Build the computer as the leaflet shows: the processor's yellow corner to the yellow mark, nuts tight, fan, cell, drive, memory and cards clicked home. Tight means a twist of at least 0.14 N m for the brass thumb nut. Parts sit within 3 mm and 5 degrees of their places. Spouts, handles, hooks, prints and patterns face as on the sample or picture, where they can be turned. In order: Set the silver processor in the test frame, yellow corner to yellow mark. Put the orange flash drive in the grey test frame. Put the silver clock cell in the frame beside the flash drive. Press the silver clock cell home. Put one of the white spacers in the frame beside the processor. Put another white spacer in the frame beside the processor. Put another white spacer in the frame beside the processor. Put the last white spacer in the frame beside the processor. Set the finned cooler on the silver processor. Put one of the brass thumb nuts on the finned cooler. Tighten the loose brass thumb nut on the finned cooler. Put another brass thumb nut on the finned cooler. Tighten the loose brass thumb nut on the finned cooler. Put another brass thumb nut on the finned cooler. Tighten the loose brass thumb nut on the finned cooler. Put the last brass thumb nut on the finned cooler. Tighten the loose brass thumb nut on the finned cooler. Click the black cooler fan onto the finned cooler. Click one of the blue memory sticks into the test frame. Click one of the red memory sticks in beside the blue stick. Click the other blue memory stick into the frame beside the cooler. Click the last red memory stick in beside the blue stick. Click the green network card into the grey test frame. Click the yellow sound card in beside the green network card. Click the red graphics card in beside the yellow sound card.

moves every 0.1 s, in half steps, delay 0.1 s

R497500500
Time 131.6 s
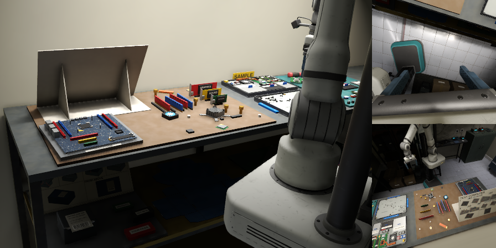C523 R611580557500600500564500577110e588480477

B500500498
B500500493
B500500484
B500500472
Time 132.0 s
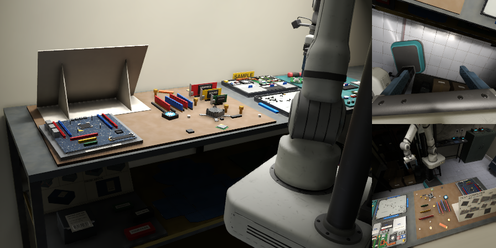C523 R612580557499600500564500577110e588480477

B500500459
R500500497 B500500449
B499500440
B499500431
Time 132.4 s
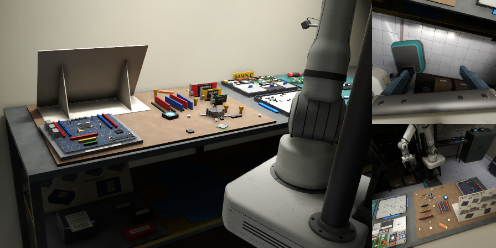C523 R620580555500600500569500572110e590480477

B499500422
B499500414
R500500497 B499500407
B499499400
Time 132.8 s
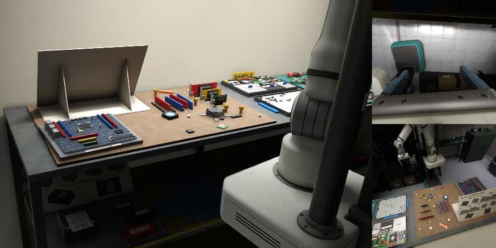C523 R638580549500600500580500560110e595480476

B500499393
B501499390
B501499385
R500502500500502500500 B500500382
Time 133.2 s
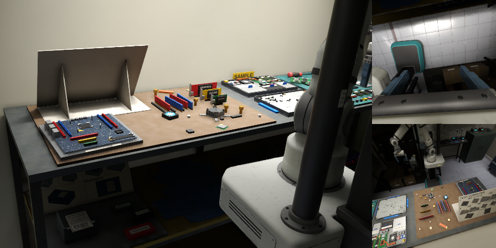C523 R661580536499600500591500541110e603480474

B499501382
B505496383
R500500500 B512491385
B504503413
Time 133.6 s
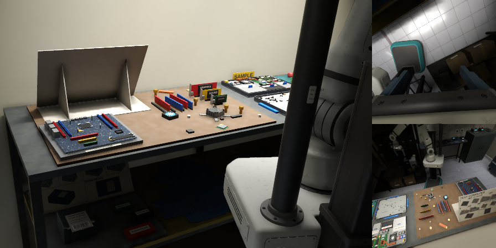C523 R689580509500600501599500510110e613480468

B496507409
R490488473 B498502401
B497499402
B488504403
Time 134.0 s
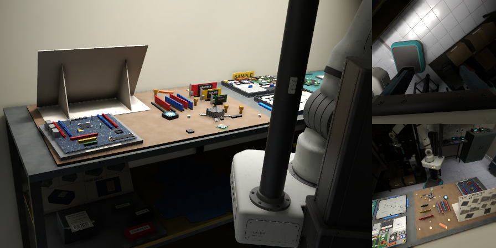C523 R702581491499600501599501490110e619480466

B491503410
B498495428
R520514517 B498496425
B498501435
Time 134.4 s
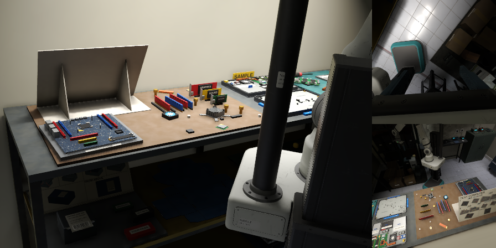C523 R710581464499600501595501468110e623480457

B503500434
B507497437
R519514515 B500500447
R486496509499498499500 B497503458
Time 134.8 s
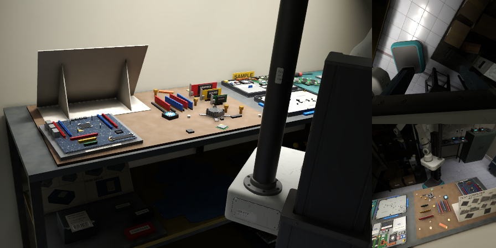C523 R713582449498600500590502456110e626480453

B501501464
B501500472
hold
hold
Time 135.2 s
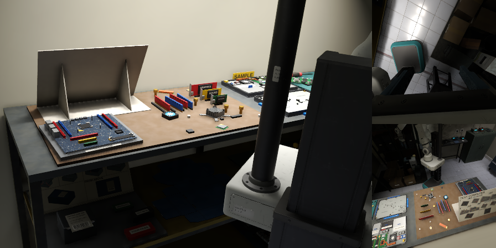C523 R711581442499600500588501452110e626480450

R492496500
hold
hold
R493496499
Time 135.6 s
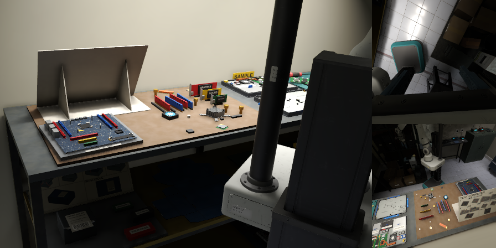C523 R710581442500600500587500451110e625480450

hold
hold
hold
B500500500
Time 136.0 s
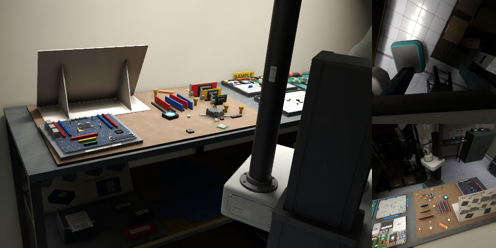C523 R710581442500600500587500451110e625480450

B501500503
B504500509
B508500520
B512500535
